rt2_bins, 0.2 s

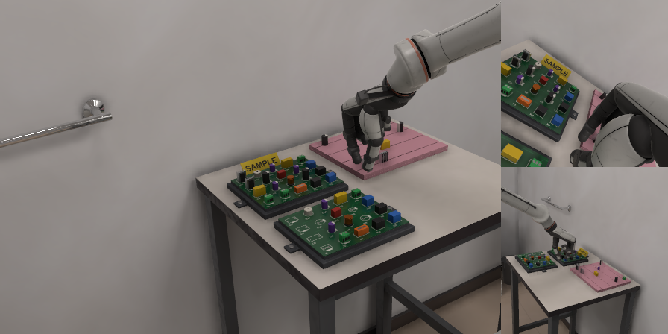R 618 17 76, 4 0 -100, 100 -4 4, 5, tips 22 47 176, 22 85 178, 9 62 102, -14 58 92, -30 55 83. Base. Camera -331 739 654, 81 -39 -44, -46 -88 -8

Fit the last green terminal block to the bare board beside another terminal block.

0 158 96 129 130 129 132 246 128 128 128 128 128 128 128 128 129 128 128 130 128 128 128 128 128 128
